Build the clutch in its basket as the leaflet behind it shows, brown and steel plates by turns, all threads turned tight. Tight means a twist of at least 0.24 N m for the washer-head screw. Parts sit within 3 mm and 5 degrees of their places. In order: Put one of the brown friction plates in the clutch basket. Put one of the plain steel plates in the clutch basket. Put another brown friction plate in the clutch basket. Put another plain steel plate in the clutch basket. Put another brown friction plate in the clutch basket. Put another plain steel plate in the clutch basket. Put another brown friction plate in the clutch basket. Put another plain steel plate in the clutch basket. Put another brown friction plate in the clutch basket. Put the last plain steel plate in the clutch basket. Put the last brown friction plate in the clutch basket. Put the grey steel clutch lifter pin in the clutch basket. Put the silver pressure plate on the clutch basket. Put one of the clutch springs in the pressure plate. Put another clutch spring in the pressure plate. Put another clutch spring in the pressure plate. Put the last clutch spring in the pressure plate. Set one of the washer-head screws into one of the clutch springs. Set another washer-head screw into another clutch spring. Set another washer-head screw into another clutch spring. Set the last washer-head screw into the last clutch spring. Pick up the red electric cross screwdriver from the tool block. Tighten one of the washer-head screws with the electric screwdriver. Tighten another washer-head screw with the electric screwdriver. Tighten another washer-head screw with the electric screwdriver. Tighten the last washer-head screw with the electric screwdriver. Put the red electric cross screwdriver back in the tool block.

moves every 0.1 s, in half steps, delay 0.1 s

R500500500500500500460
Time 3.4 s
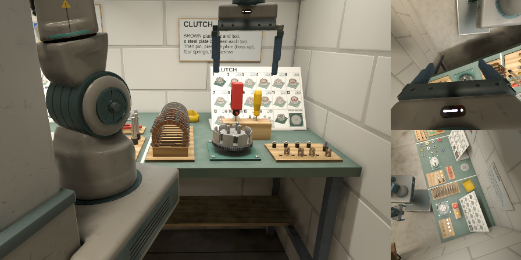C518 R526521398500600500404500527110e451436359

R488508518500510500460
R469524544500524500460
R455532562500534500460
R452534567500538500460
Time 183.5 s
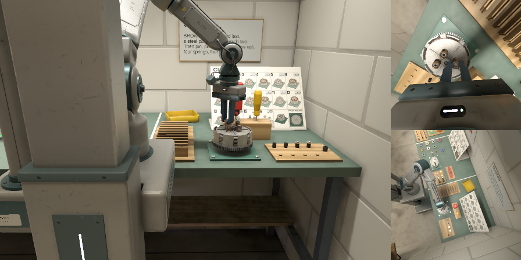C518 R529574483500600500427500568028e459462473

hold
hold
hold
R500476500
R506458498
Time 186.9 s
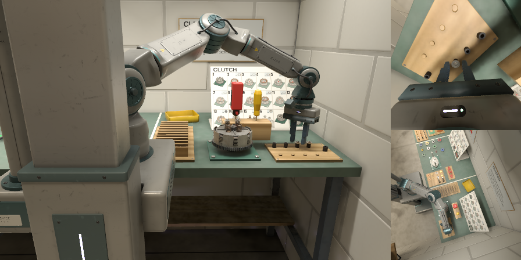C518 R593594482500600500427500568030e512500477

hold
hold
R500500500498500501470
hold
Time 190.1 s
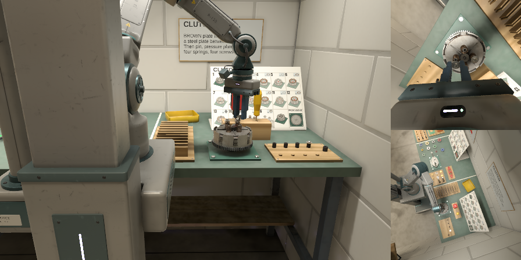C518 R538568474500600500427500568019e464459470

hold
hold
R500512500
R498524499
R498526499
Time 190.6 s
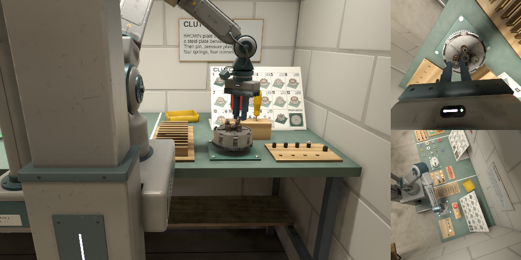C518 R538570474500600500427500568019e465460471

R500520500
R500516500e505510509
R500514500e502510508
Re501506504
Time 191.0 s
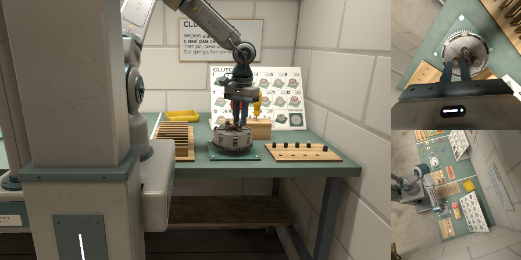C518 R538573474500600500427500568019e467462472

hold
R500508500500500500500
hold
R498506499500500500510
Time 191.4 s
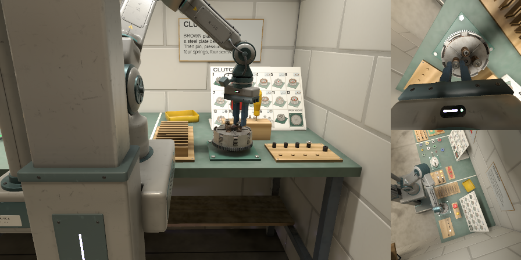C518 R538573474500600500427500568019e467462472

R498506499500500500508
hold
hold
hold
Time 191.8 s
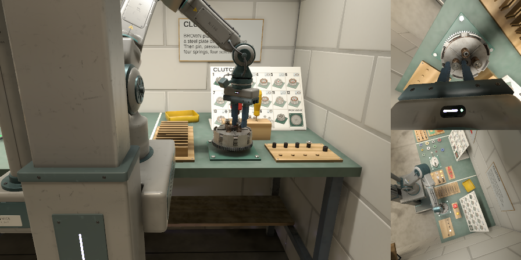C518 R538574474500600500427500568027e467462472

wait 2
R500476500
R507460502500500500503
R543478505
R582512510e562540528
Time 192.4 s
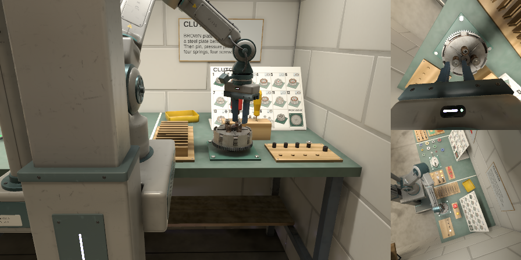C518 R539569474500600501427500568030e467461471

R601530513e581558536
R601530513e583560529
R601528511
R603528513499500498500
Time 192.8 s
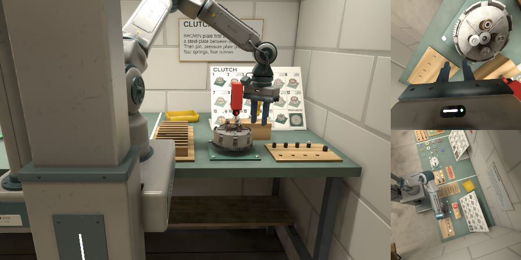C518 R563576477500600500427500568030e485474478

R603530513
R601528513
R601528513e581574494
R601530513
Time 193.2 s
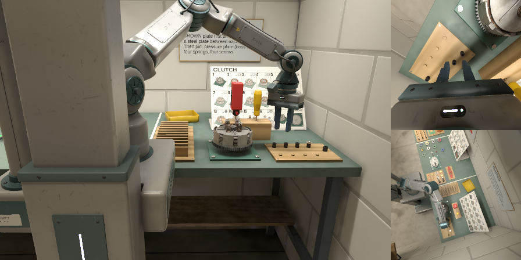C518 R582581479500600500427500568030e503488477

R599530514499500498500
R595526513
R560516508
R521506502
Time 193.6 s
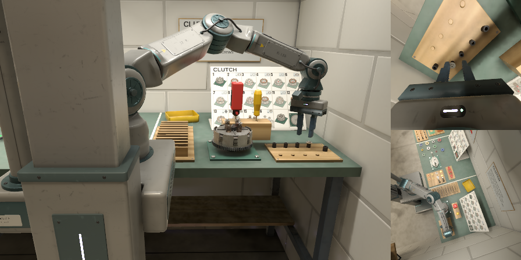C518 R603588482500600499427500569030e519503472

R501498502
hold
R501502502
R499512502
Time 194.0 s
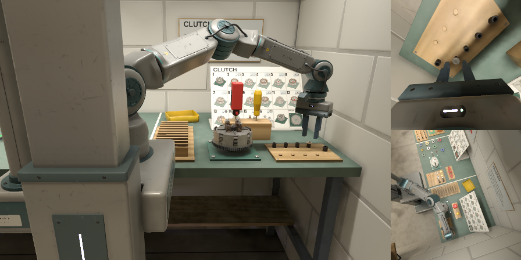C518 R603588482500600500427500569030e519503472

R499526502
R501532502
R502530499
R500518500
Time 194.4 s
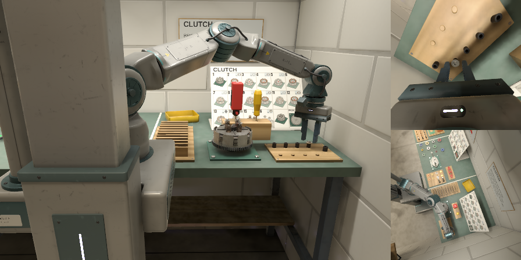C518 R603593483500600500427500569030e520506472

hold
hold
hold
R500500500500500500470
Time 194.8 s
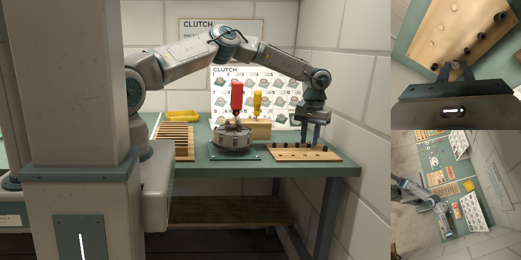C518 R603595483500600500427500569030e520507472

hold
hold
hold
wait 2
R499464498e494486502
